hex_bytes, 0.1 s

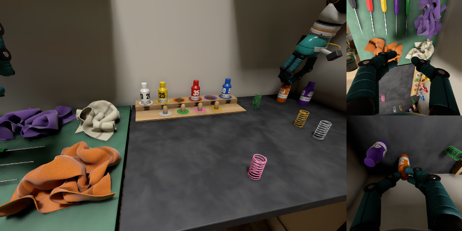R 413 146 534, -7 96 27, -97 0 -23, 8, tips 0 -15 145, 12 8 146, -12 13 147. L -239 50 201, -6 94 34, -17 -34 92, 30, tips 0 24 145, 12 -24 146, -12 -23 146. Base. Head -14 29. Camera 232, 0 48 88, 100 0 0

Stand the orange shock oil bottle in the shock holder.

800800800800800800FFF800800800800800800800800800800800800800800800C3C800800800800800800800800800800800800800800
